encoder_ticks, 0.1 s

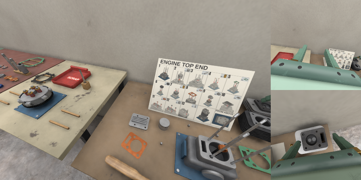R joints 90 75 -74 49 -112 74 -27, 552 -719 114, 41 -15 -90, -34 -94 0, 110. L joints 115 64 -39 124 -127 92 12, 496 238 537, 88 -40 -26, -41 -91 0, 60. Torso joints 196. Base. Head 0 41. Camera 216 0 495, 75 0 -66, 0 -100 0
3073,2900,1205,2610,777,2890,1735,110,3358,2775,1600,3455,608,3100,2183,60,196,0,0,2048,2049,2519

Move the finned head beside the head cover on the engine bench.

3064,2898,1205,2613,781,2881,1743,110,3358,2775,1600,3455,608,3100,2183,60,196,0,0,2048,2049,2519
